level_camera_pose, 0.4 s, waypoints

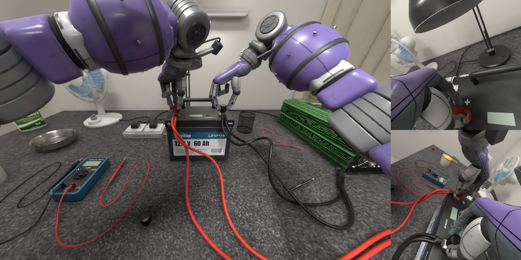R 93 136 415, 0 100 0, -99 0 16, 15, tips 16 32 124, 24 61 125, 6 62 125, -10 41 57. L -63 133 412, -1 100 0, 56 0 -83, 14, tips 16 -32 124, 23 -62 125, 5 -62 125, -10 -42 56. Base. Head 0 29. Camera 349, 0 48 88, 100 0 0
R523534354500600500401500516015t500500500i500500500m500500500r500500500 L484533353499600500556500417014t500500500i500500500m500500500r500500500 B500500500 E500500

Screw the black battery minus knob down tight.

R523535354500600500445501583000t502525490i498489496m499486494r500501499 L484533353499600499477499403000t501478492i498513496m500511495r500499500
